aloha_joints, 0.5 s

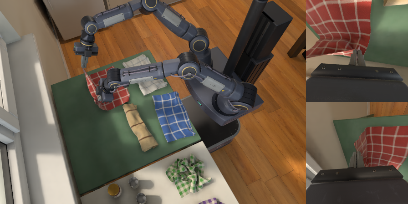R joints 27 45 40 52 -36 63 -90, 689 -332 954, 46 18 -87, -89 4 -46, 1. L joints -43 70 -37 43 23 52 9, 680 -134 903, 43 -27 -86, 22 96 -19, 3. Torso joints 404. Base. Camera 651 490 1867, -19 -44 -88, -90 44 -3
[-0.747, 1.216, -0.650, 0.747, 0.404, 0.907, 0.153, 0.02, 0.477, 0.784, 0.691, 0.909, -0.633, 1.102, -1.575, 0.01, 0.404, 0.000, 0.000, 0.000]

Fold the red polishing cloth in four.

[-0.865, 1.161, -0.696, 0.942, 0.394, 0.859, 0.206, 0.00, 0.628, 0.647, 0.716, 1.236, -0.610, 0.904, -1.548, 0.00, 0.404, 0.000, 0.000, 0.000]
